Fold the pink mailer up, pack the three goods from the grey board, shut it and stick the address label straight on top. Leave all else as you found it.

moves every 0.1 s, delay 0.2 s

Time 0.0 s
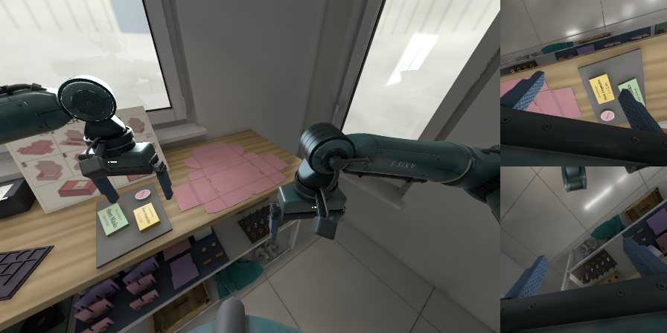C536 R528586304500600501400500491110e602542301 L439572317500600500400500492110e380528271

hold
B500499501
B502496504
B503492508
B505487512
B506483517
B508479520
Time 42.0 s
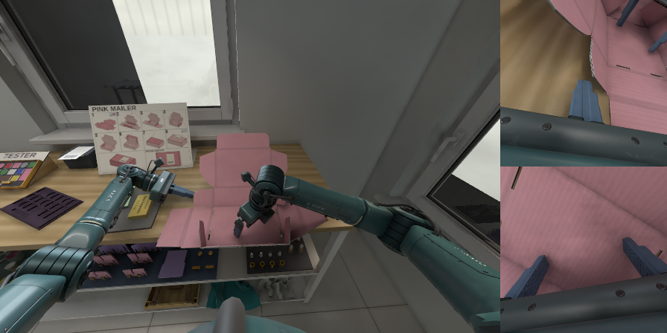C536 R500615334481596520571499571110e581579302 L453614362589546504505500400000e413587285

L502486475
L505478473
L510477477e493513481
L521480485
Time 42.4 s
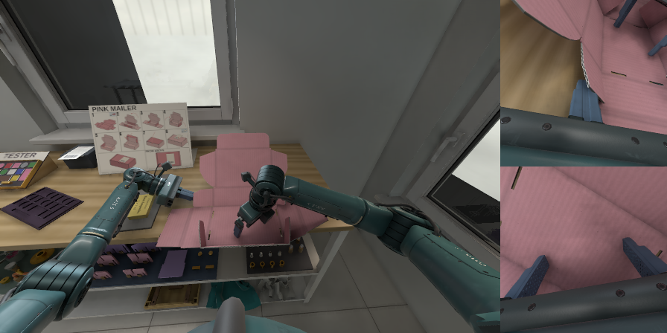C536 R500615334481596520571499571110e581579302 L456610355588547505505500400000e408594276

L530486493
L536495501
L535503507500500500500
L529507509
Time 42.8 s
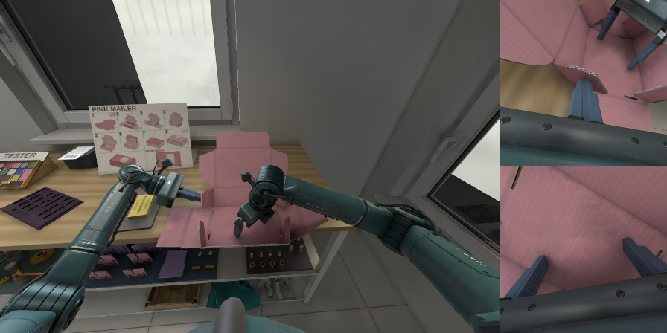C536 R500615334481596520571499571110e581579302 L465603349588547505505500400000e410597275

L521508509
L506502502
L489494494
L471490491
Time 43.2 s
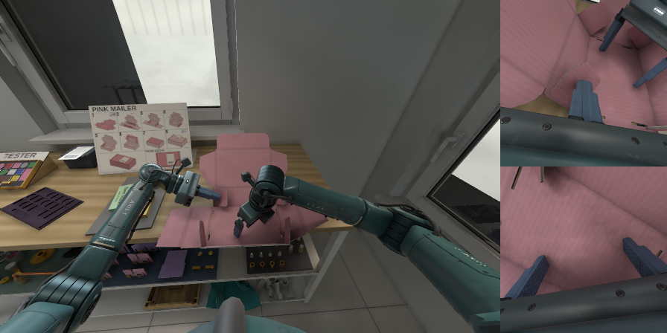C536 R500615334481596520571499571110e581579302 L476604352588547505505500400000e415597277

L460491493e482497492
L469494497
L487499499
hold
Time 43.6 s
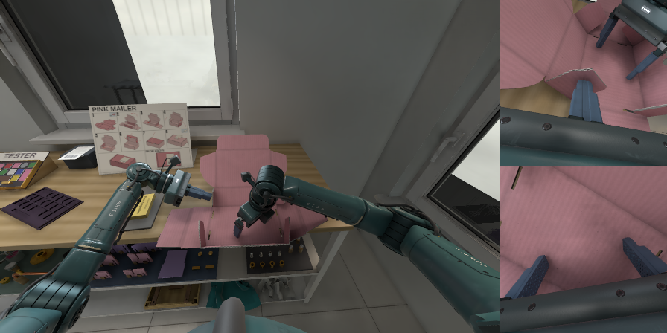C536 R500615334481596520571499571110e581579302 L463601349588547505506500400000e409596274

L500501501
hold
hold
L488503480501493496500
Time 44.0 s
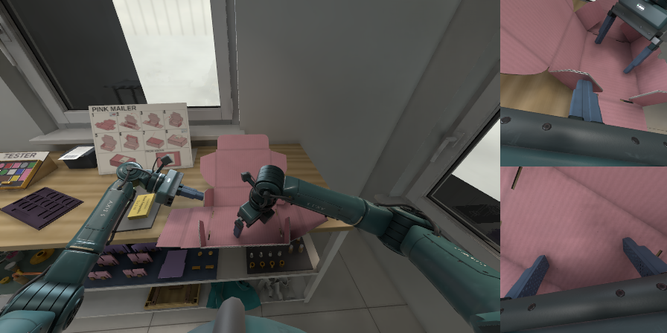C536 R500615334481596520571499571110e581579302 L462601349588547505505500400000e408596274

L476505458503485493500
L469507446503481491500e477530413
L470506447503481491500e488522411
L468509447503481491500e498516409
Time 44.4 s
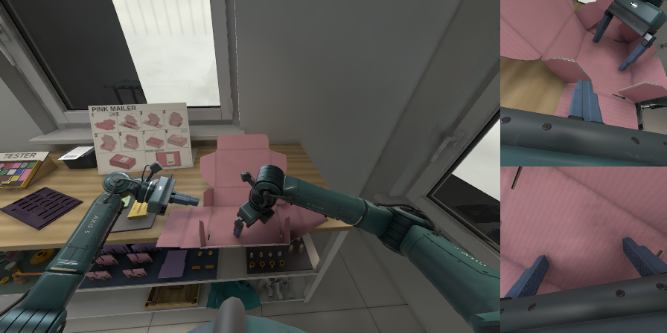C536 R501615334481596520571499571110e582579302 L454602335589539522523502403000e401605252

L467512449503482490500e509510411
L467516452503482490500e521505416
L467521456503481490500e533502424
L475537470506481489500e547507444
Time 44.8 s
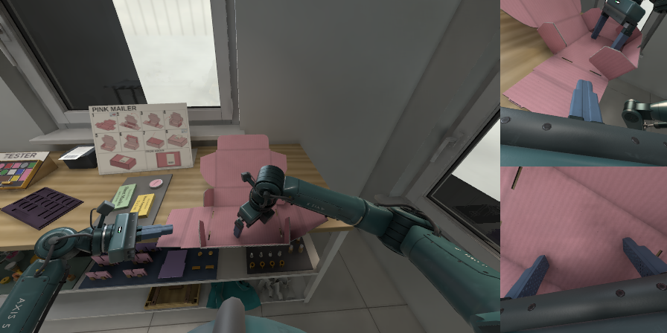C536 R500615334481596520571499571110e581579302 L442606316585527544546502411000e404610215

L487548491508483489500e553512473
L503537517506489493500
L514513536
L512488531
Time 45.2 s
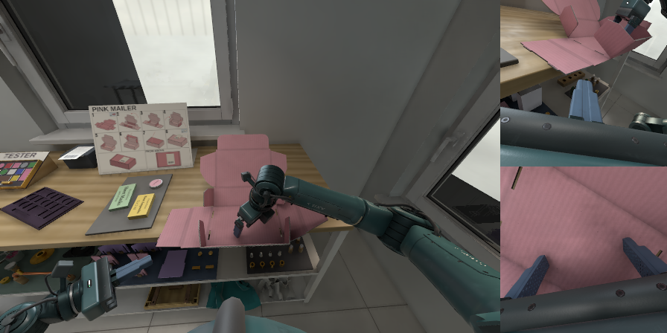C536 R500615334481596520571499571110e581580302 L435621309573509567568500426000e422614202

L505469514499500500500
L505458509
L510456512e490500511
L520454513
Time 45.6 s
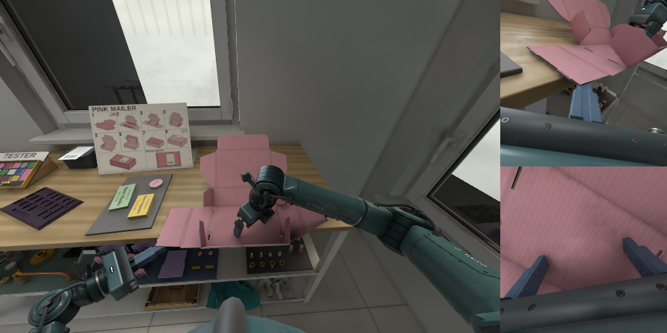C536 R500615334481596520571499571110e581580302 L438613317573509568568500427000e419615208

L530454511
L543460508
L552468505e510506515
L552480503e519509514
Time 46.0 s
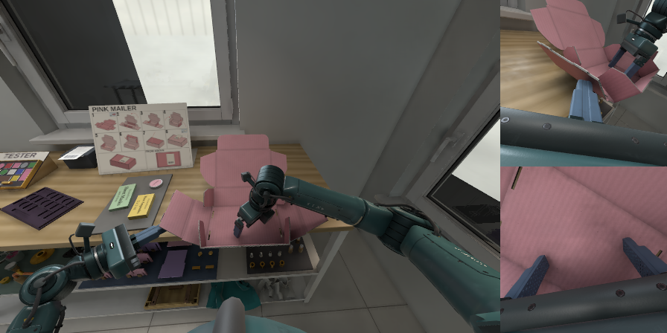C536 R500615334481596520571499571110e581579302 L451592322573509568568500427000e416615215

L547490503
L535497503
L518500502
L484501499
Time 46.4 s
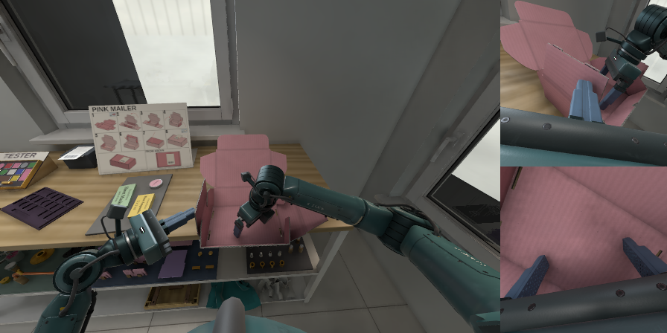C536 R500615334481596520571499571110e581579302 L469587322573509568568500427000e424618220

L454502498
L440505498e472489488
L442506498499501501540e475489493
L454496500493505508540
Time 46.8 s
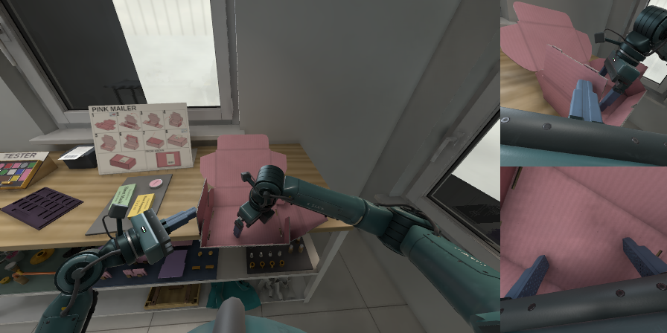C536 R500615334481596520571499571110e581579302 L459587322573509568568500427000e416616217

L470484503487510517540
L490481507485514522540
L504488509486516523540
L514493511487517522540
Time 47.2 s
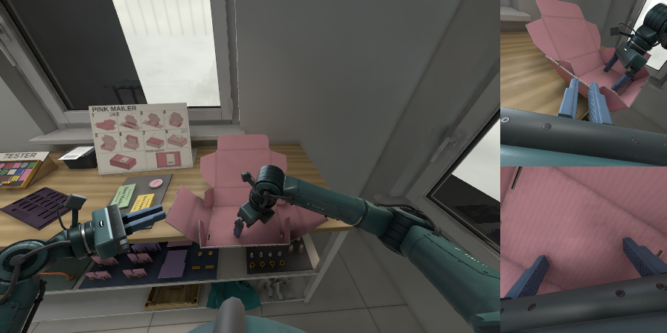C536 R500615334481596520571499571110e581580302 L443583322577533555558502418029e395605229

L518496512488517522540e485465567
L519498513489516524540e499468569
L520501512490516524540e510471565
L521505511492515525540e517471559
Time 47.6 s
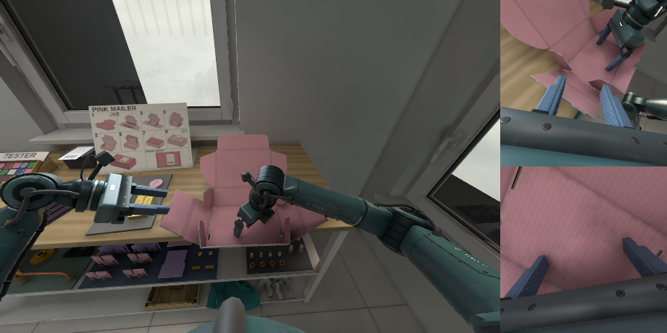C536 R500615334481596520571499571110e581579302 L450581327570566527535502406065e386589256

L523509510494515526536e516466552
L523512510495515526500e515459547
L520512509495514525500e516458541
L512508506497508516500e512472525
